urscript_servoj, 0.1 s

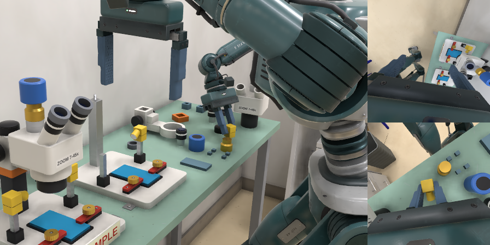R joints 58 91 -91 120 -77 73 -116, 216 -339 24, -37 33 -87, 66 75 0, 25. L joints 151 76 -118 113 -64 112 -71, 329 366 351, 1 0 -100, 94 -35 1, 110. Torso joints 361. Base. Camera 175 1018 541, 12 -93 -35, -99 -15 4
servoj([1.0183, 1.5804, -1.5801, 2.1010, -1.3460, 1.2745, -2.0248]) # right
rq_move(196) # right
servoj([2.6295, 1.3210, -2.0628, 1.9742, -1.1228, 1.9603, -1.2468]) # left
rq_move(0) # left
set_torso([0.361])
set_base([0.000, 0.000, 0.0000])

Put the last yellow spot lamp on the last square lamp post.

servoj([1.0710, 1.5362, -1.5109, 2.1446, -1.3154, 1.3036, -1.8168]) # right
rq_move(254) # right
